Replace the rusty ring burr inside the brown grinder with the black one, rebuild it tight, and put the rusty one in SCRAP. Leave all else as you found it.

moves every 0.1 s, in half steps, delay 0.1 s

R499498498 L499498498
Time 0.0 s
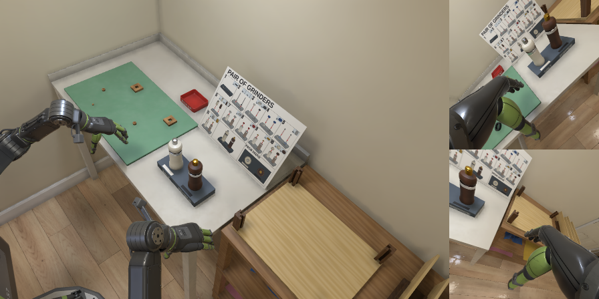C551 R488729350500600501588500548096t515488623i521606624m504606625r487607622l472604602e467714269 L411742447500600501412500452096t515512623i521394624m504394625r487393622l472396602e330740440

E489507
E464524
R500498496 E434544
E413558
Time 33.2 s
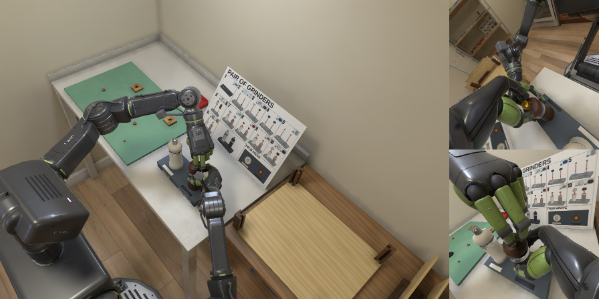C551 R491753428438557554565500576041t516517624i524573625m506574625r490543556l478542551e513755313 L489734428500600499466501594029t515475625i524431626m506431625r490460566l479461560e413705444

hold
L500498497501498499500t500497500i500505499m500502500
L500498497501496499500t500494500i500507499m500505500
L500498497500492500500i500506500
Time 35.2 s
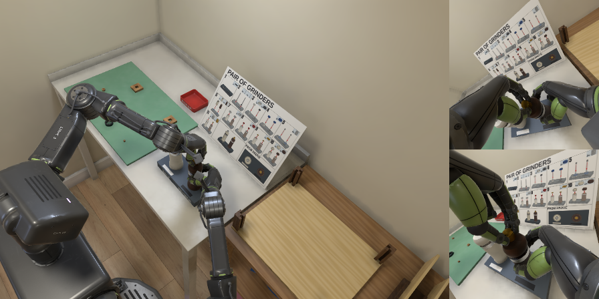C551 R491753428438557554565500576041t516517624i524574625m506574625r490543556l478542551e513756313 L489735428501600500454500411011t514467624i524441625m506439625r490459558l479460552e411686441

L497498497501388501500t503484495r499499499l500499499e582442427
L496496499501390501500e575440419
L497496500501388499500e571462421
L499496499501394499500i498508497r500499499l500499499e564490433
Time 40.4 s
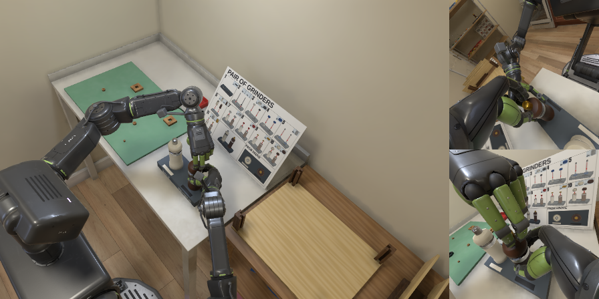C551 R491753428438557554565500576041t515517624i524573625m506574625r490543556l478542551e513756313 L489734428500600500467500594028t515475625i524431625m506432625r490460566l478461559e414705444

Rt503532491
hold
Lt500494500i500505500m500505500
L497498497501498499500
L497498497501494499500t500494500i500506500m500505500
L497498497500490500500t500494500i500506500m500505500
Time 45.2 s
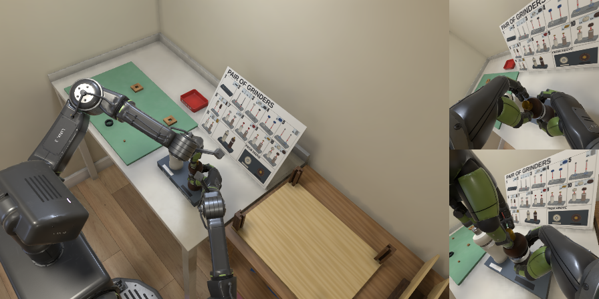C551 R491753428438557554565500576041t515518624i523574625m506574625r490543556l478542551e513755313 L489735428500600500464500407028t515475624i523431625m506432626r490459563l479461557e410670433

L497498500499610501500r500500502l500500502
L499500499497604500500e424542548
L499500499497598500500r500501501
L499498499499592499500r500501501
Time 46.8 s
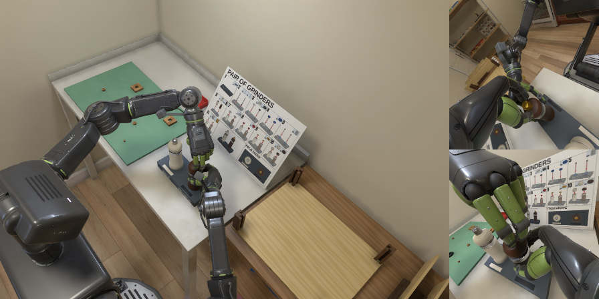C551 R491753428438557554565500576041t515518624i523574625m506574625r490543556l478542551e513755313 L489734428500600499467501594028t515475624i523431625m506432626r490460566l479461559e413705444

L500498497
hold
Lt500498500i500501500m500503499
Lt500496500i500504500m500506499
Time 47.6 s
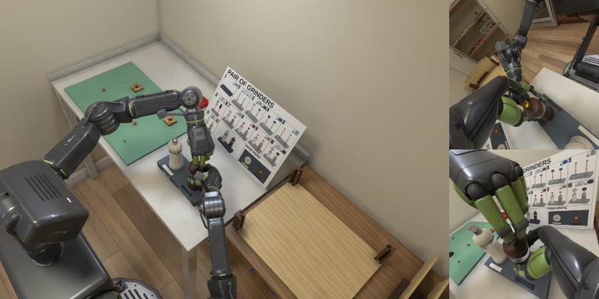C551 R491753428438557554565500576041t515518624i523574625m506574625r490543556l478542551e513755313 L489734428500600500462500593017t515470624i524437625m506439625r490460566l479461559e412705445

L499498499501456499500t500501500i500504500m500505500
L497498500500430500500t501500500i500500501m500501500
L497500500500408500500t501492498i500501499m500501498r500500499e425486523
L499498499500400497500t502486496i499504498m499504497r500500497l501499498
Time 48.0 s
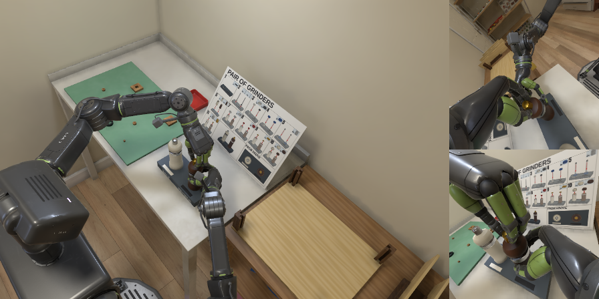C551 R491753428438557554565500576041t515518624i523573625m506574625r490543556l478542551e513755313 L489734428499600500423499564015t514470624i524439626m507440625r490460566l479461559e401703449

L497496497500404497500t502484495i499507497m499507497
L499496496500408497500r500500497l501500497
L500496497501408499500r500500497l500500498e485458495
L500496497500408500500t503487496i498508497r500500497l500500498
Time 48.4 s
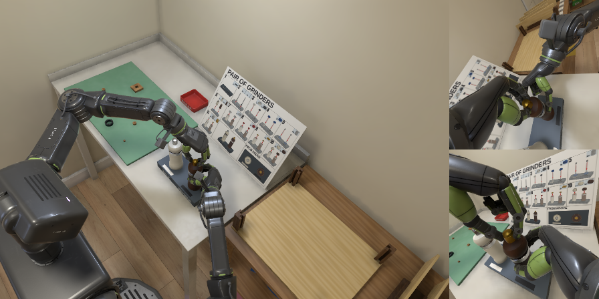C551 R491753428438557554565500576041t515518624i523573625m506574625r490543556l478542551e513755313 L489735428500600500400500500011t514467623i524438625m506443624r490460562l479461556e392696450

L499496496500404500500r500500497l500500498
L500496497501396499500r500500497l500499498
L500496497501392499500
L500496497500390500500i499508498r500499498l500499498
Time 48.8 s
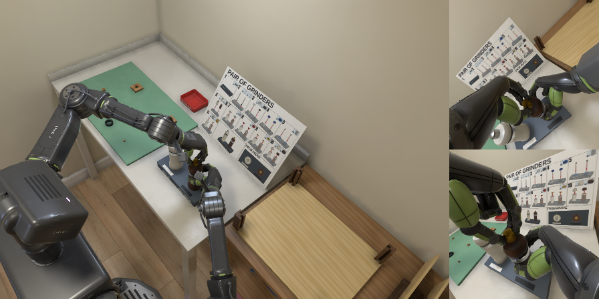C551 R491753428438557554565500576041t515518624i523573625m506574625r490543556l478542551e513755313 L488735428500600499426500433011t514467624i523438625m506443624r490460558l479460553e401688446

L500496497501388501500
Rt502531491i499485497m500482493 L500496497501388501500e593474447
L499498496501388501500r499499499l500499499e585450432
L497496497501390501500e577436418
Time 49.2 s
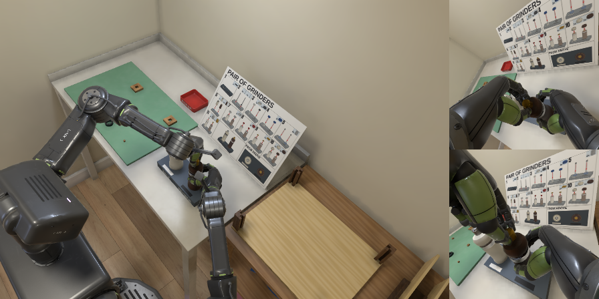C551 R491753428438557554565500576041t515518624i524574626m506574625r490543556l478542551e513755313 L489735428500600499497499400011t514467624i524439625m506443624r490459557l478459552e419681435

L499496499501388501500e572448414
L499496499501388499500r500498499e569478425
L499494499501404499500e558498442
L499494499500426500500
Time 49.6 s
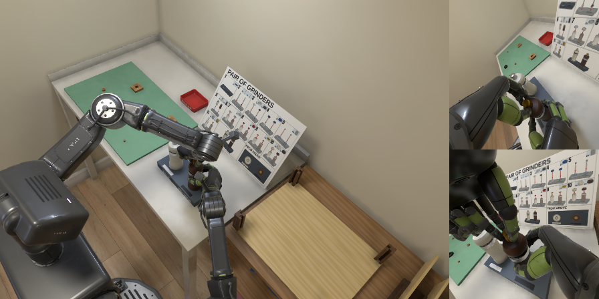C551 R491753428438557554565500576041t516518624i524574626m506574625r490543556l478542551e513755313 L489735428500600501568500427011t514467624i524439625m506443624r490457556l478458551e432675420

L499494499500450500500
L499496499497468500500
L497496497497484500500
hold
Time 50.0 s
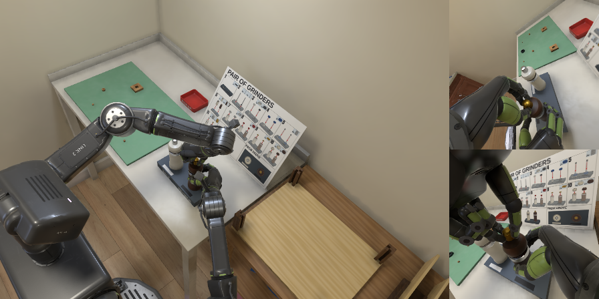C551 R491753428438557554565500576041t516518624i524574626m506574625r490543556l478542551e513755313 L489735428500600500585500447011t514467624i524439625m506443624r490457556l478458551e436678418

L496496499500500500500t503490498i498506498m500502499
Lt502491498
Lt502492498i499505498
L499496499500502500500t501497499i500502499m500501500
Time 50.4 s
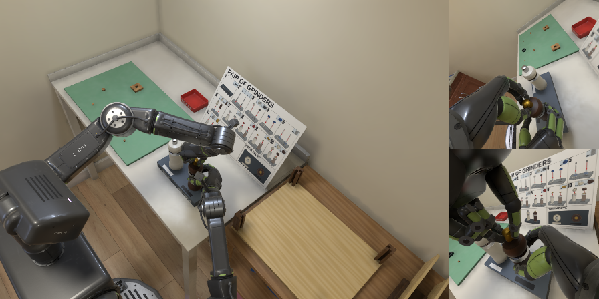C551 R491753428438557554565500576041t516518624i524574626m506574625r490543556l478542551e513756313 L489735428500600500585500447012t514467624i523438625m506442624r490457556l478458551e436678418

L499496499500508500500t500500499i501500500m500499500
L497496497500526500500t500502500i500497500m500497500e490484501
L496496499500546500500t500504500i500495500m500495500
L497496500500572500500t500507500i500494500m500491500r500502504l501502502
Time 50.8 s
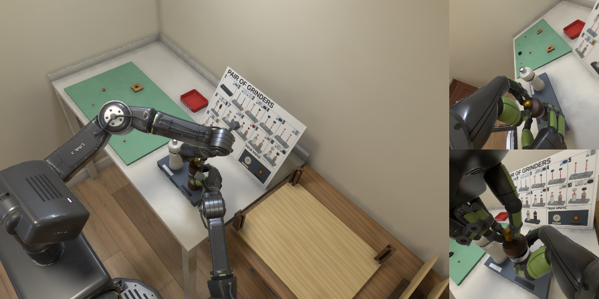C551 R491753428438557554565500576041t515517624i524573626m506574624r490543556l478542551e513755313 L489735427500600500574500432018t514470624i524435625m506439625r490457556l478458551e433675419

L497498500499594501500i500497500l500501503
L497498500499606501500t501502500i500499500r500502507l500502506e434470538
L496498501500610500500
L497498500500610500500r500500504l500500503
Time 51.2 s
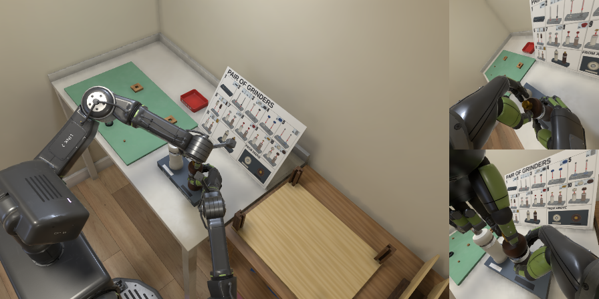C551 R491753428438557554565500576041t515517624i524573626m506574624r490543556l478542551e513756313 L489735428500600500507500400028t515475624i524432625m506432625r490460563l478461557e420669427

L497498500500610500500r500500502l501500502e417506555
L497498500500610500500r500500502
L497498500499610501500
L499500499499604501500l500500501e424540548
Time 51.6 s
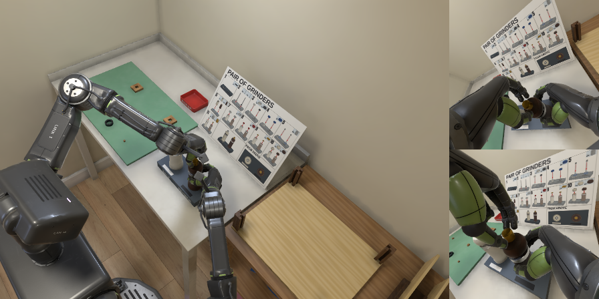C551 R491753428438557554565500576041t515517624i524573626m506574624r490543556l478542551e513755313 L488734428499600500432500426027t515474624i524432625m506432625r490460565l479461559e402673439

L500500500500600500500
L500498500499594499500
L500500500497590500500
L501500499497586500500
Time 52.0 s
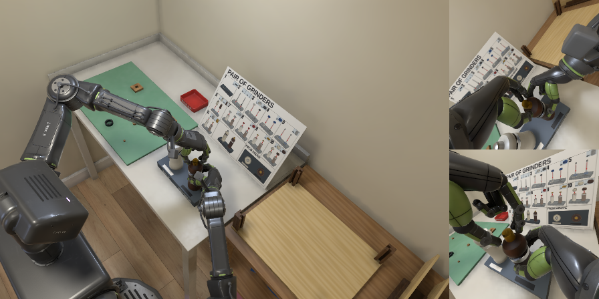C551 R491753428438557554565500576041t515517624i524573626m506574624r490543556l478542551e513755313 L488734428500600501401500489027t515474624i524432625m506432625r490459566l478461560e391683446

L503498497499586501500e512578521
L501498499500590500500e534596518
L501500499499598501500e558594505
L500500497499604501500
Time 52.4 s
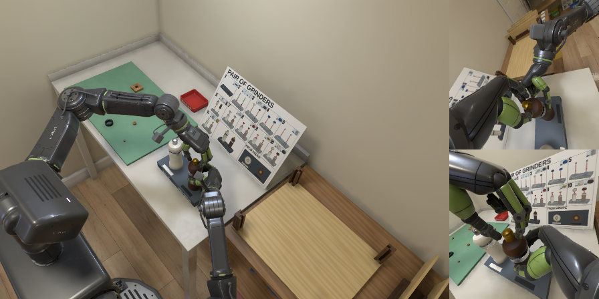C551 R491753428438557554565500576041t515517624i524573626m506574624r490543556l478542551e513756313 L489734428500600500415500552027t515474624i524432625m506432625r490459566l478461560e397700449

L500498494500598500500
L500496494500582500500
L500498494500558500500
Rt503532492 L500498497500536500500
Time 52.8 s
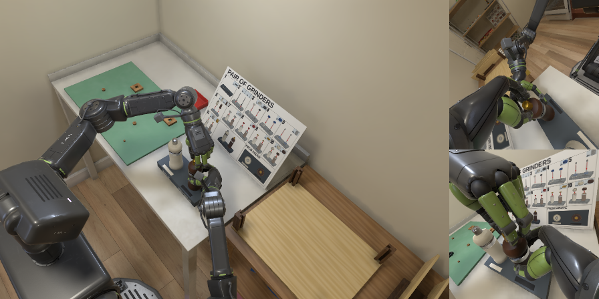C551 R491753428438557554565500576041t515517624i524573626m506574624r490543556l478542551e513756313 L489734428500600499459501591027t515474624i524432625m506432625r490459566l478461560e411704445

L499498499501518501500
hold
hold
Lt500496500i500504500m501503500
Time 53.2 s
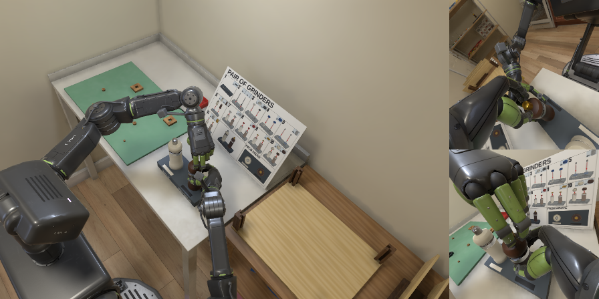C551 R491753428438557554565500576041t515517625i524573626m506573624r490543556l478542551e513756313 L489734428500600500467500594027t515474624i524432625m506432625r490459566l478461560e414704444

L497498500501496499500
L497498500501492499500i500505500m500504500
L499498499500484500500t500497500i500505500m500504500
L500498497500468500500t500497500i500505500
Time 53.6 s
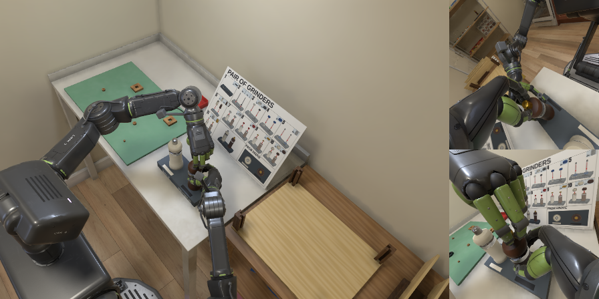C551 R491753428438557554565500576041t515517625i524573626m506573624r490543556l478542551e513756313 L489734428500600500461500592018t515470624i524438625m506437625r490459566l478461560e412704445

L499498499500448500500t500502500i500505500m500504500e452496519
L497500500500424500500i499500500m500504501
L497498500501404499500m500504501
L496498499500400497500m500505500e433474514
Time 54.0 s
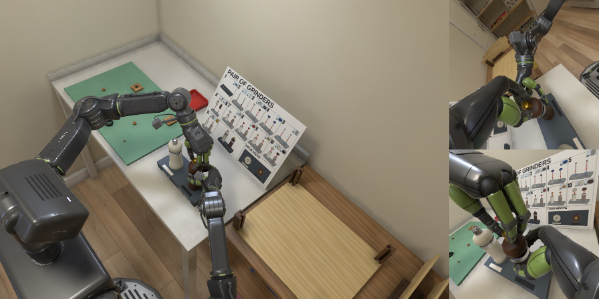C551 R491753428438557554565500576041t516517625i524573626m506573624r490543556l478542551e513755313 L489734429499600501420499560017t515472624i523439626m506441626r490459566l478461560e399703449

L497496497500404497500t500499500i500501499m500501499
L497498497499408499500t501493499i500504499m500503498l500500499
L499498496499408499500t501487497i500507498m500505497r500500497l501500497
L499498496500408500500t502485496i499508498m499507497
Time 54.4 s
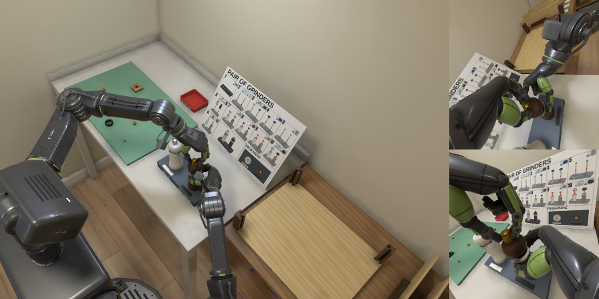C551 R491753428438557554565500576041t516517625i524573626m506573624r490543556l478542551e513755313 L488734428500600500400500495013t514470624i524441625m507442625r490460565l479461558e392696450

L499498496500402500500r500500497l501499497
L499498496500396500500i498508498m499508497r500500497l501500498
L499498496501390501500t503486496l500500498
L499498496501390501500m500507497r500500497l500500498
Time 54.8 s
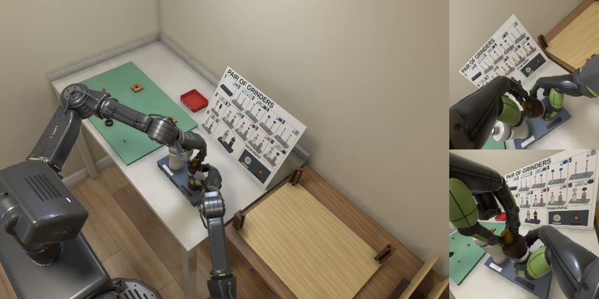C551 R491753428438557554565500576041t516517625i524573626m506573624r490543556l478542551e513755313 L488734428500600499430500428012t514469624i524441625m506444625r490460561l479460555e402689446

L499498496501390501500i499508497l500500498e591472454
L499498496501388501500r500499497l500499498e590452438
L499498496501388501500e584432420
L499496496501388501500e578444417
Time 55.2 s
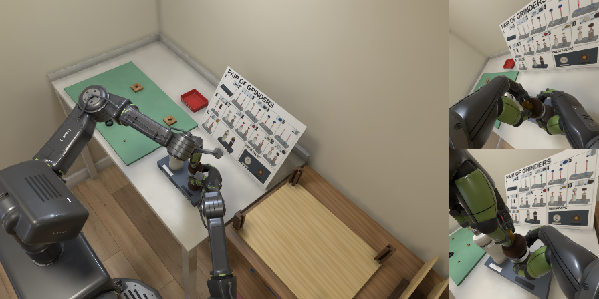C551 R491753428438557554565500576041t516517625i524573626m506573624r490543556l478542551e513755313 L488735428501600500503500400012t515470624i524442625m506444625r490459558l479459552e419679434

L499496496501388501500r499499498l500499499e574468421
L500496497500394500500e566488431
Rt502533491m499484495 L500494497500412500500e552502447
L499494499500434500500
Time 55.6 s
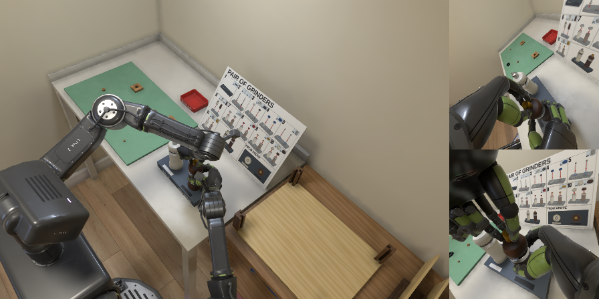C551 R491753428438557554565500576041t516517625i524573626m506573624r490543556l478542551e513755313 L489735427500600500571500430012t515470624i524442625m506444625r490458556l478458551e433675419

L499496499501458499500
L496496499501476499500
L496496499499488499500
hold
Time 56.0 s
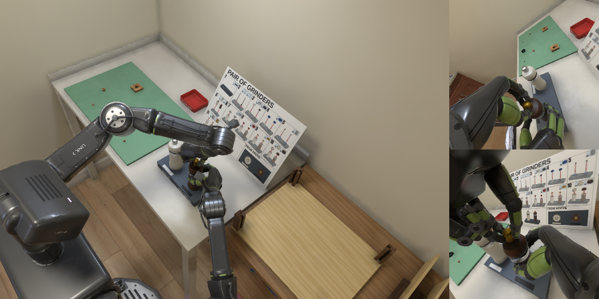C551 R491753428438557554565500576041t516517625i524573626m506573624r490543556l478542551e513755313 L489735427500600500585500447012t515470624i524442625m506444625r490458556l478458551e436677418

L499496499500500500500
L499496499
Lt502490497i498506498m500504498r500499500
L497496500500504500500t501497499i500502499m500501499
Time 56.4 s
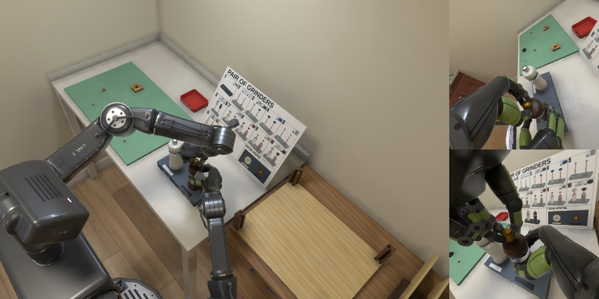C551 R491753428438557554565500576041t516517625i524573626m506573624r490543556l478542551e513755313 L489735427500600500585500447012t515470624i524442625m506444625r490458556l478458551e436677418

L497496503500512500500t500501500i500499500m500499500r500501500
L497496503500532500500t500503500i500497500m500497500r500501500
L496496501500552500500t500505500i500494500m500494500e474474511
L497498500500580500500t500507500i500491500m500488500r500501504l500502504
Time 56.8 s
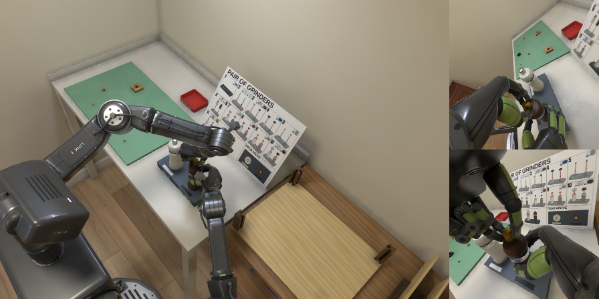C551 R491753428438557554565500576041t516517625i524573626m506573624r490543556l478542551e513755313 L489735428500600500571500430020t515473624i524438625m506440625r490459556l478458551e433674419

L497498500500600500500t500502500i500494500r500501503l500501503
L497498500499608501500t500499500m500495500r500501507l501502504e430474543
L497498500499610501500l501502503
L497498500500610500500m500501500l501501503
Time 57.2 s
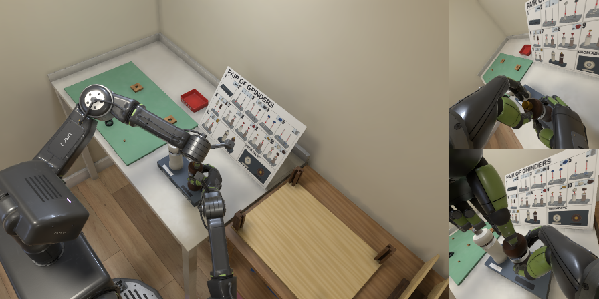C551 R491753428438557554565500576041t516517625i524573626m506573624r490543556l478542551e513756313 L489735428500600500502500400029t515475624i524432625m506431625r490460563l479461556e418669428

L497498500500610500500r500500502e413508556
Rt501532491m500484494 L497498500499610501500r500500502l500500502
L499498499499610501500
L500500500500602500500l500500501e427544545
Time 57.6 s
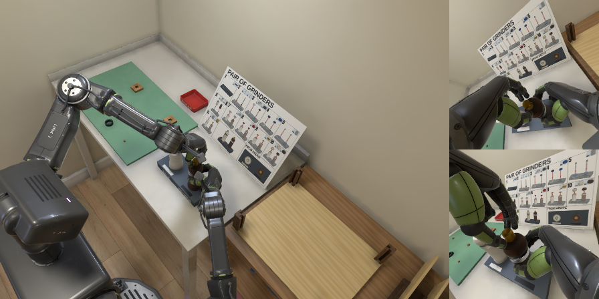C551 R491753428438557554565500576041t515517625i524573626m506573624r490543556l478542551e513755313 L488734428499600500428499431028t515475624i524432625m506431625r490460566l478462559e400673440

L500500500499598499500
L500498500497594500500
L501498501499588499500
L501498499499586499500
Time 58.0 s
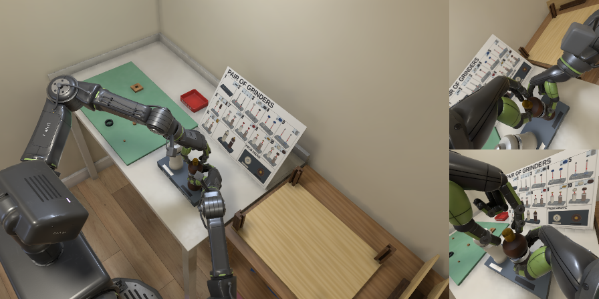C551 R491753428438557554565500576041t515517625i524573626m506573624r490543556l478542551e513756313 L489734428500600500400500493028t515475624i524432625m506432625r490460566l478462559e391684447

L501498496500588500500e518584522
L501498496499592501500e541600516
L500502497499598501500e564588503
L500500497500606500500
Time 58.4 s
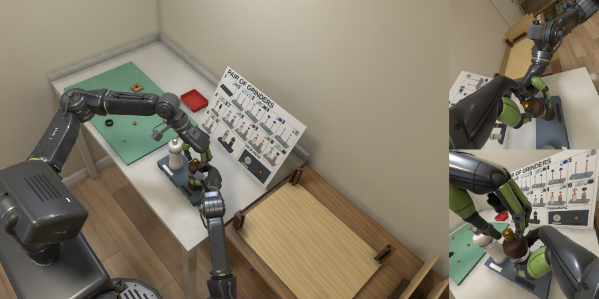C551 R491753428438557554565500576041t515517625i524573626m506573624r490543556l478542551e513755313 L489734429500600500418500557028t515475624i524432625m506432625r490460566l478462559e398701449

L499500496500594500500
L500496494500576500500
L499496496501550501500
L500498497501530501500
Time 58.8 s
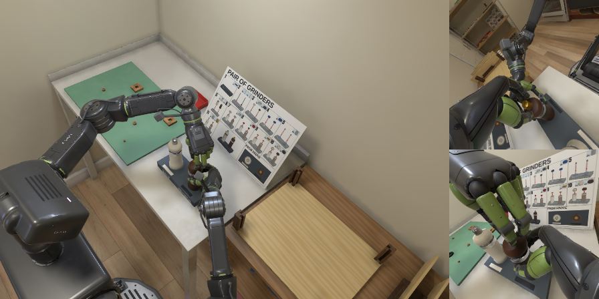C551 R491753428438557554565500576041t515517625i524573626m506573624r490543556l478542551e513755313 L489734428500600499461501592028t515475624i524432625m506432625r490460566l478462559e412705445

L499498499501514501500
hold
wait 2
L500498497500498500500t500496500i500505500m500504500
L500498497500496500500
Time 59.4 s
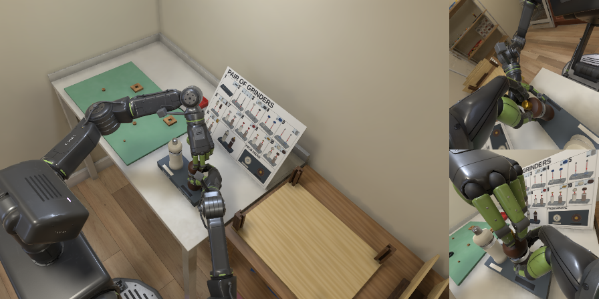C551 R491753428438557554565500576041t515517625i524573626m506573624r490543556l478542551e513755313 L489734428500600500467500594028t515475624i524432625m506432625r490460566l478462559e414704444

L497498497500492500500t500496500i500505500m500504500
L497498497501484499500t500497500i500505500m500504500
L499498499501468499500t500497500i500505500m500504500e469494514
L499498499500450500500t500501500i499505500m500505500
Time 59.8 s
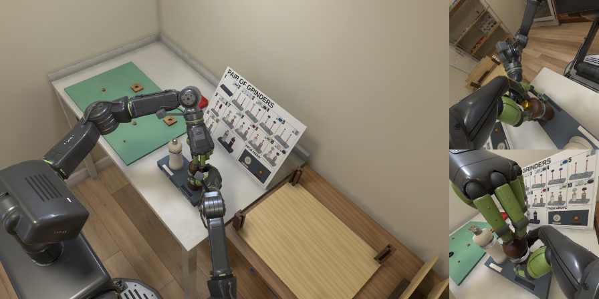C551 R491753428438557554565500576041t515517625i524573626m506573624r490543556l478542551e513755313 L489734428500600500461500592018t515470624i524438625m506437625r490460566l478462559e412705445

L497498500500424500500i499500500m500505500
L497500500501404499500t501499500i499501500m501500500
L497498500500400497500t501492499i499504499m500502499r500500499e433474514
L499498499500404497500t502487497i499507498m500504498r500500497l501499498
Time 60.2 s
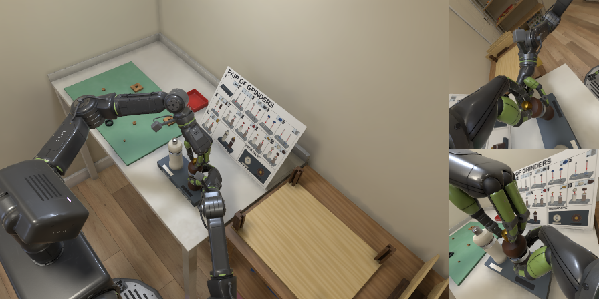C551 R491753428438557554565500576041t515517625i524573626m506573624r490543556l478542551e513755313 L489734428499600501415499552016t515471624i524440626m507440626r490460566l478462559e396701450

L499498499499408499500t502484495i499509496m499507496l501499497
L500498497500408500500i499509497r500500497
L500498497500406500500t502485496i498510497m500508497r500500497l501500498
L500496497501402499500r500500497l501500498
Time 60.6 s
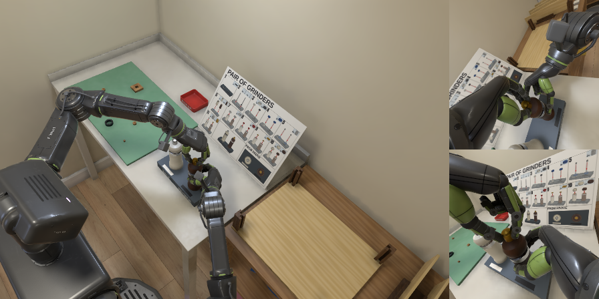C551 R491753428438557554565500576041t515517625i524573626m506573624r490543556l478542551e513755313 L488734428499600500401499487012t515468624i524442625m506441624r490460563l479461556e393694449

L499496499501396499500r500500497l500500498
L500498497500392500500r500499497l500500498
L500498497500390500500
L500498497501390501500t502485495m499507497r500499498l500499498e589472454
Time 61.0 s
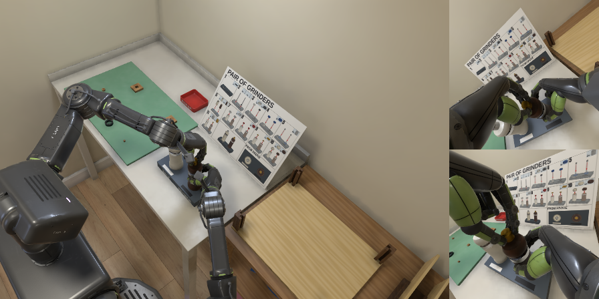C551 R491753428438557554565500576041t515517625i524573626m506573624r490543556l478542551e513755313 L488734428500600499438500422012t515468624i524442626m507441625r490460559l479461554e407687444

L497498497501390501500e589462442
L497498497501390501500e581444428
L497496497501390499500r500499499l500499499e574438418
L499496499501390499500e569458419
